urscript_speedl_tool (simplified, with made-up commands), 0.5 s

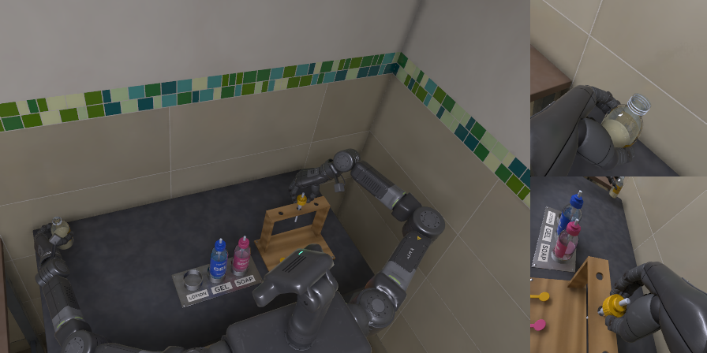R 280 1136 1016, 0 100 -1, -99 0 11, 26, tips 15 26 124, 25 67 125, 5 66 125, -10 43 56, -22 42 51. L -504 1280 908, 25 42 87, 96 0 -28, 47, tips 15 -15 124, 24 -76 125, 6 -79 125, -10 -42 56, -22 -41 51. Base. Camera 1382, 10 71 69, 99 -13 0

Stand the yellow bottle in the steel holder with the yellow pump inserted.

right: speedl(in_tool([0.001, 0.001, -0.109, 0.00, 0.00, -0.45]), a=5)
right: rq_move(226)
right: set_thumb([0.000, 0.000, 0.000])
right: set_index([0.000, 0.000, 0.000])
right: set_middle([0.000, 0.000, 0.000])
right: set_ring([0.000, 0.000, 0.000])
right: set_little([0.000, 0.000, 0.000])
left: speedl(in_tool([0.014, 0.169, 0.007, -0.24, 0.01, 0.11]), a=5)
left: rq_move(170)
left: set_thumb([0.000, 0.000, 0.000])
left: set_index([0.000, 0.000, 0.000])
left: set_middle([0.000, 0.000, 0.000])
left: set_ring([0.000, 0.000, 0.000])
left: set_little([0.000, 0.000, 0.000])
set_base([0.000, 0.000, 0.000])
